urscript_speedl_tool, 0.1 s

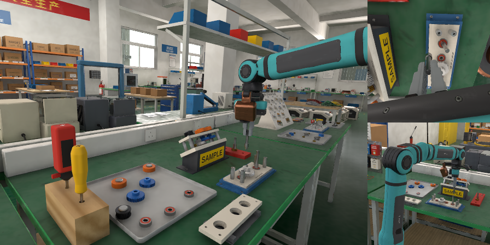R 250 185 807, 1 100 0, 89 0 -46, 9. Camera 340, 1 19 98, 100 -4 0

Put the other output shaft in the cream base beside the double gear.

speedl(in_tool([-0.101, 0.094, 0.048, 0.07, 0.00, 0.67]), a=5)
rq_move(255)
